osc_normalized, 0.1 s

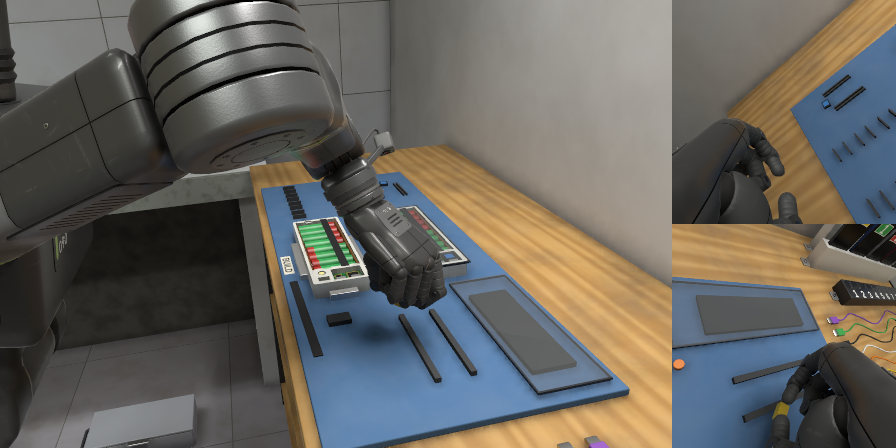R 507 -148 48, -4 6 -100, 67 -74 -7, 5, tips 18 32 106, 18 59 108, 6 44 67, -10 41 60, -22 40 55. L 458 458 164, 0 0 -100, -100 4 0, 8, tips 17 -30 106, 18 -64 108, 7 -43 74, -9 -40 66, -22 -39 59. Base. Camera 330 -665 407, 17 90 -41, 98 -21 -5

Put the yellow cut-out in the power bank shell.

[-0.042, 0.063, -0.003, 0.016, 0.005, 0.112, 0.96, 0.000, 0.000, 0.000, 0.000, 0.000, 0.000, 0.000, 0.000, 0.000, 0.000, 0.000, 0.000, 0.000, 0.000, 0.000, 0.000, 0.000, 0.000, 0.000, 0.000, 0.000, 0.83, 0.000, 0.000, 0.000, 0.000, 0.000, 0.000, 0.000, 0.000, 0.000, 0.000, 0.000, 0.000, 0.000, 0.000, 0.000, 0.000, 0.000, 0.000]
